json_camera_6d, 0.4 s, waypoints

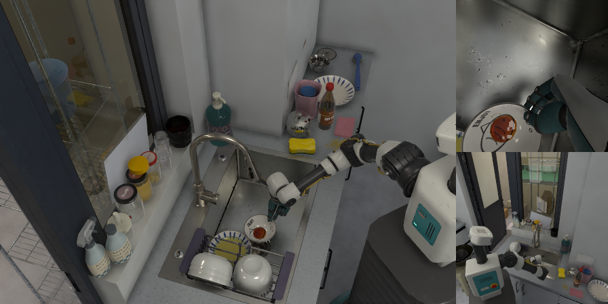R 175 273 2014, -30 89 34, 53 -14 84, 0, tips 16 42 123, 23 55 125, 6 52 125, -10 43 56, -22 42 51. Camera 1779, -5 -66 -75
{"arm": {"position": [0.175, 0.273, 2.014], "rotation": [-0.796, -0.427, 0.429, 0.528, -0.142, 0.837], "gripper": 0.000, "thumb": [0.016, 0.042, 0.123], "index": [0.023, 0.055, 0.125], "middle": [0.006, 0.052, 0.125], "ring": [-0.010, 0.043, 0.056], "little": [-0.022, 0.042, 0.051]}}

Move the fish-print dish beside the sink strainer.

{"arm": {"position": [0.183, 0.286, 2.036], "rotation": [-0.801, -0.421, 0.425, 0.522, -0.145, 0.840], "gripper": 0.000, "thumb": [0.015, 0.069, 0.110], "index": [0.021, 0.044, 0.120], "middle": [0.005, 0.039, 0.118], "ring": [-0.010, 0.043, 0.056], "little": [-0.021, 0.042, 0.051]}}
